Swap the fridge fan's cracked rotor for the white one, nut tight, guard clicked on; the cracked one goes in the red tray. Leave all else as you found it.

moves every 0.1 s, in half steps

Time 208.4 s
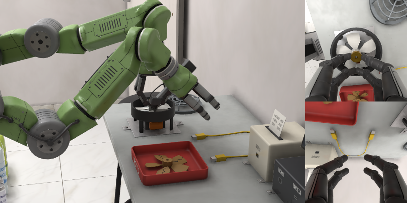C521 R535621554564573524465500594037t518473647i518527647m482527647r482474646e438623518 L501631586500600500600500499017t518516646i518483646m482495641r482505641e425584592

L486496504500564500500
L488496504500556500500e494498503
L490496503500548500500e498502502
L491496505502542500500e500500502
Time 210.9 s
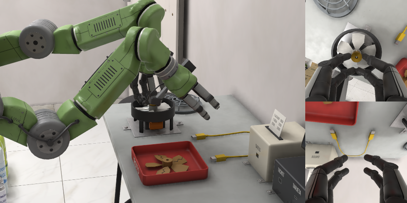C521 R535621554564573524465500594037t518473647i518527647m482527647r482474646e438623518 L498630588501600500563500422023t519520646i518481647m482492642r482508642e422584592

L494470503500498500500t499509500i500492500m500485504r500515504
L491460523503492494500t500507501i500492500m500485504r500515504
R496498502 L484462546504484487500t500501501i500496501
R492498519 L475478572508478481500i500499501m500495502r500505502
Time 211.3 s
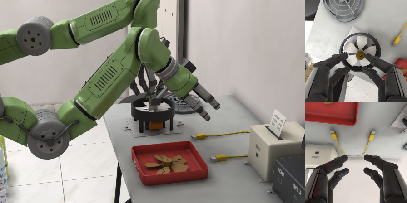C521 R535621554564573524465500594037t518473647i518527647m482527647r482474646e438623518 L496623593505600502567498426040t518528646i518473646m482477646r482523645e419583594

R489500538 L471496590511474476500r500503501
R484502563 L470506599511472474500i500501500m500498501
R480502581500500498500e498494518 L470508599511474474500e451566525
R476504596 L468508597511476472500
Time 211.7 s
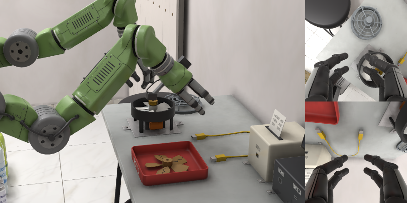C521 R532621567564573524465500594037t518473647i518527647m482527647r482474646e437622523 L491623614523597512579489440038t518527647i518473647m482474647r482526646e407595600

R473504602500502498500 L468506597511476472500
R471502607 L470506597508476471500
R472504609502500498500 L470506597506478471500
R472504609502500498500 L470508595506478471500
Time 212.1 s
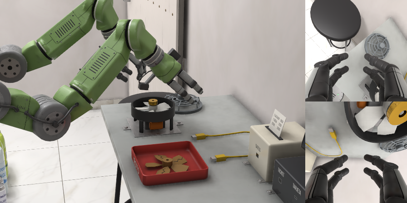C521 R527623590565572524466500594037t518473647i518527647m482527647r482474646e435619534 L485624636541589523584473453037t518526647i518473647m482474647r482526646e395607604

R473504604 L472506592506480469500
R473504604502500498500 L474506582504482471500
R473504604 L478504567503486477500
R474502594 L484502550504490483500
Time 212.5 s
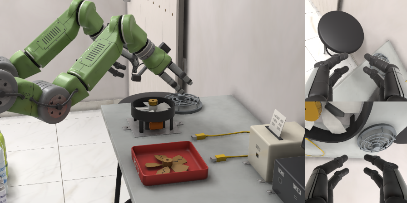C521 R522624610566571523466500594037t518473647i518527647m482527647r482474646e434612546 L481625652553579530583459463037t518526647i518473647m482474647r482526646e387616606

R478502579 L488502532502492488500
R485502556502500500500 L494500513
R488500536 L498498502
R494500517
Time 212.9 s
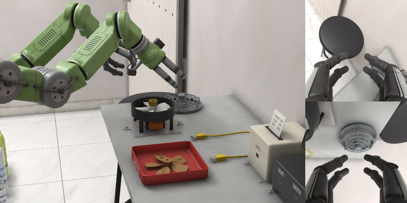C521 R518625627566571523467500594037t518473647i518527647m482527647r482474646e433607554 L479625659557575533581453466037t518526647i518473647m482474647r482526646e385618606

hold
hold
hold
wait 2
R497496494 L499498496
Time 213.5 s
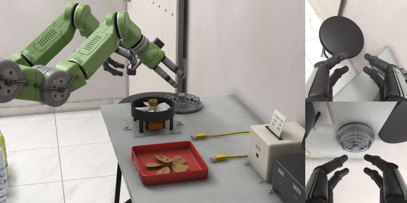C521 R518625628566571524466500594037t518473647i518527647m482527647r482474646e433606555 L479626659557575534581453466037t518526647i518473647m482474647r482526646e385618606

L499496494
R499498496
hold
L498500498
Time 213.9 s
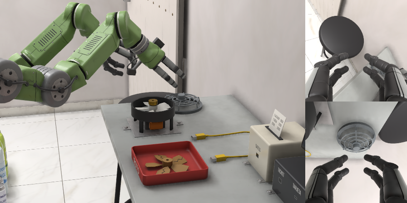C521 R518625628566571524466500594037t518473647i518527647m482527647r482474646e433606555 L479625659557575534581453466037t518526647i518473647m482474647r482526646e385618606

R500500498
R506508501
R517518504500500498500
R525530507
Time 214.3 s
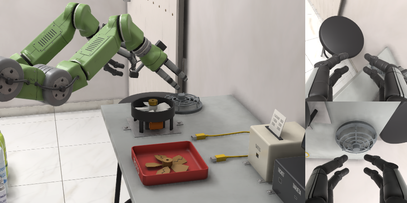C521 R521628629567571524466500594037t518473647i518527647m482527647r482474646e434606555 L479625659557575534581453466037t518526647i518473647m482474647r482526646e385618606

R530538510
R525536509
R517530504
R508522501
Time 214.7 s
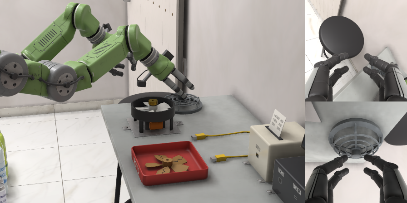C521 R526636631567571523466501594037t518473647i518527647m482527647r482474646e436603556 L479626659557575534581453466037t518526647i518473647m482474647r482526646e385618606

R504512499
R500506498
hold
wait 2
Rt500506500i500494500m500494500r500505500
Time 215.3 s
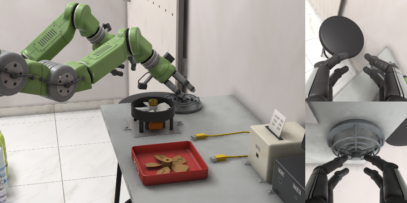C521 R526637631567571524466500594037t518473647i518527647m482527647r482474646e437603556 L479625659557575534581453466037t518526647i518473647m482474647r482526646e385618606

Rt500511500i500489500m500489500r500510500
Rt500512500i500488500m500488500r500511500
Rt500505500i500490500m500493500r500511500
Rt500500499i500500499m500494500r500504501
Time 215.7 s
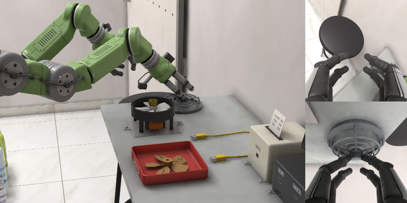C521 R526637631567570524466500594020t518483647i518519648m482516647r482484646e437603556 L479625659557575534581453466037t518526647i518473647m482474647r482526646e385618606

Rt500500499i500500499r500504500
Rt500515494i500481492m500483492r500515493
Rt500527488i500464482m500468481r500531482
Rt500534481i500454470m500461471r500539472
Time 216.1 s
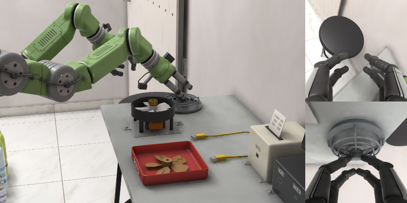C521 R526637631567571524466500594017t518484646i518517646m482505643r482494643e437603556 L479625659557575534581453466037t518526647i518473647m482474647r482526646e385618606

Rm500468476r500532476
R500488498
R500472498
R498450496
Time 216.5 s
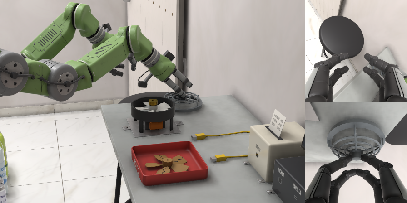C521 R527636631567570524466500594016t518485646i518517646m482504642r482495642e437603556 L479625659557575534581453466037t518526647i518473647m482474647r482526646e385618606

R498432496
R490422483500496500500
R474426457500490500500
R461442430500484500500
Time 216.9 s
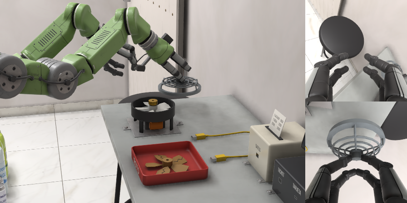C521 R524620627566570526463500593016t518485646i518517646m482504642r482495642e437603554 L479626659557575533581453466037t518526647i518473647m482474647r482526646e385618606

R453460413500480500500
R448474406500478502500
R448480406500478502500
R448482408498478502500
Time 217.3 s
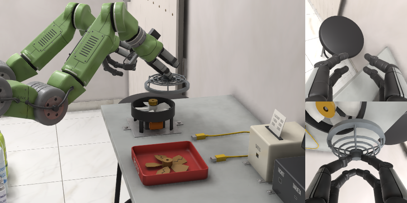C521 R513613609561570537448500586016t518485646i518517646m482504642r482495642e431615541 L479625658557575533581453466037t518526647i518473647m482474647r482526646e385618606

R448486412498478502500
R458498427498480500500
R471520449498486500500
R484532470
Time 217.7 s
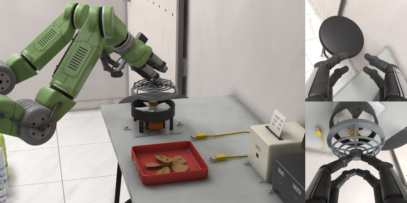C521 R504613594556570545437500578016t518485646i518517646m482504642r482495642e426621529 L479625658557575533581453466037t518526647i518473647m482474647r482526646e385618606

R492528487500498502500
R498518496
hold
hold
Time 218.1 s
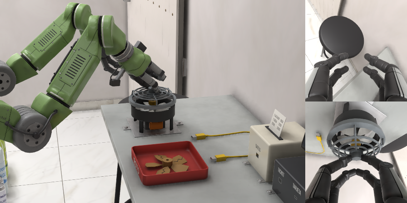C521 R503617592555570545436500577016t518485646i518517646m482504642r482495642e424624527 L479626659557575534581453466037t518526647i518473647m482474647r482526646e385618606

hold
R500504498
R500512498
R500514498
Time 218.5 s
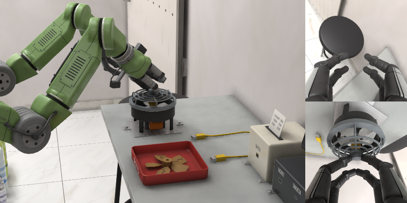C521 R503619592554571545436500577016t518485646i518517646m482504642r482495642e424624526 L479625659557575534581453466037t518526647i518473647m482474647r482526646e385618606

R500512498
R500512498
R498512498
R498512498
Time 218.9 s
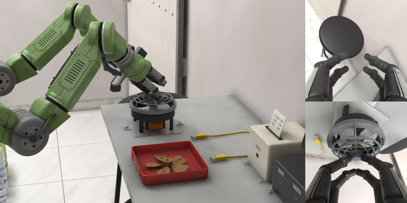C521 R503621592555570545436500577016t518485646i518517646m482504642r482495642e423625526 L479625659557575534581453466037t518526647i518473647m482474647r482526646e385618606

R498516498
R498522498
R498526498
R498532498
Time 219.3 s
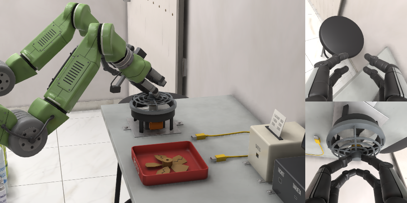C521 R503621592555569546436499577016t518485646i518517646m482504642r482495642e422626525 L479625658557575534581453466037t518526647i518473647m482474647r482526646e385618606

R498534498
R498534498
R500532498
R500526498
R498516498
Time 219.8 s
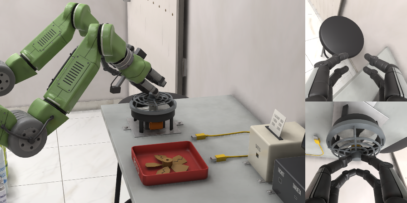C521 R503622592555569546436499577016t518485646i518517646m482504642r482495642e422626525 L479625658557575534581453466037t518526647i518473647m482474647r482526646e385618606

R498508498
R498502498
R498496498
R498492498
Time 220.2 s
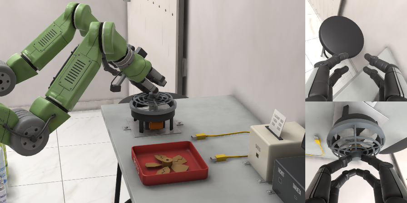C521 R503621592554571545436500577016t518485646i518517646m482504642r482495642e423625526 L479625659557575534581453466037t518526647i518473647m482474647r482526646e385618606

hold
hold
Rt500525487i500463480m500475484r500525484
R498492496500502500500t500509497i500486496m500491496r500509496
R498492496500504500500t500499500i500500501m500500501r500500501
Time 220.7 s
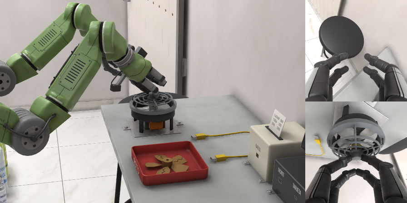C521 R503621592554571545437500577017t519485646i518518647m482505642r482494643e423625526 L479625659557575534581453466037t518526647i518473647m482474647r482526646e385618606

R498492498500504500500t500499500i500501500m500501500r500499500 L498498498
R498494498502504500500t500498499i500501499m500501499r500499499
R498496496500504500500t500499499i500501499m500502499r500499499
R498488496500500500500t500495499i500505499m500508500r500493500
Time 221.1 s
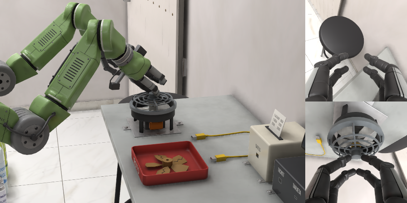C521 R503620592556570544439500579022t519482646i518520647m482507643r482492643e423625526 L479625659557575534581453466037t518526647i518473647m482474647r482526646e385618606

R498474496t500489501i500511500m500518503r500483503
R496458486500496500500t500485501i500514500m500522503r500478503
R494448472500494500500t500490501i500510500m500519503r500481503
R492446451i500505500
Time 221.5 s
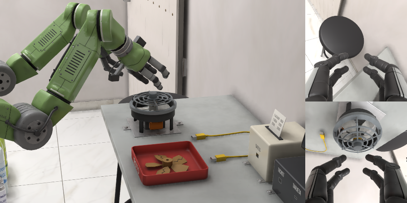C521 R503612590555570545437500577047t519468647i518532647m482527646r482473646e425622527 L479625659557575534581453466037t518526647i518473647m482474647r482526646e385618606

R488452435m500506501
R486460435t500499500
R489466443
R493476459r500499500
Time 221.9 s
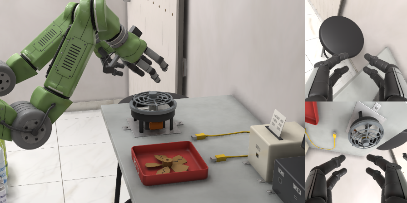C521 R500602577555570546436500577050t519467647i518533647m482532646r482468647e426619522 L479625658557575534581453466037t518526647i518473647m482474647r482526646e385618606

R494484472
R496494486
hold
hold
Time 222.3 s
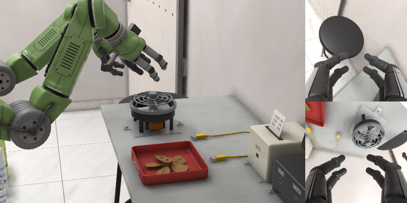C521 R500601573555570546436500577050t519467647i518533647m482532646r482467647e426618521 L479625659557575534581453466037t518526647i518473647m482474647r482526646e385618606

R498498498
hold
hold
hold
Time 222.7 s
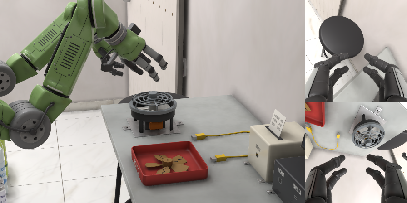C521 R500601573555570546436500577050t519467647i518533647m482532646r482467647e426618521 L479625659557575534581453466037t518526647i518473647m482474647r482526646e385618606

hold
hold
hold
hold
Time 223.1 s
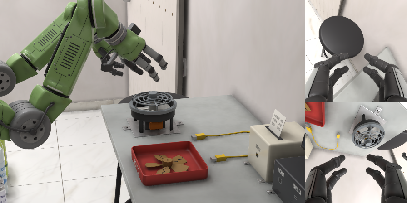C521 R500601573555570546436500577050t519467647i518533647m482532646r482467647e426618521 L479625659557575534581453466037t518526647i518473647m482474647r482526646e385618606

done
